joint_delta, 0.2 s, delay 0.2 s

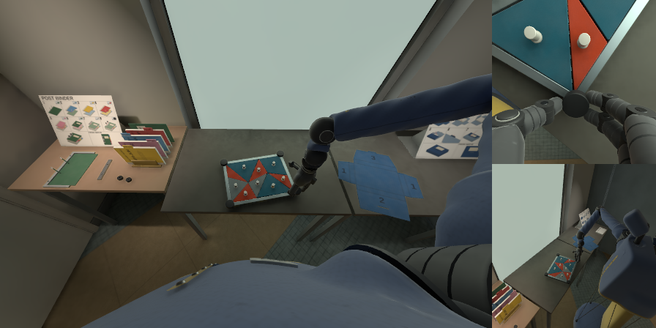R joints 98 56 -126 134 -65 -17 -140, 483 -303 50, 0 0 -100, 55 -83 0, 32, tips 0 -28 176, 15 27 177, -15 26 177. Torso joints 740. Base. Camera 130 -15 767, 60 -6 -80, -11 -99 0

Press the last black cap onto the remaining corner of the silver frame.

R493499499496503495496485t500511497i500492498m500492498 B500500500
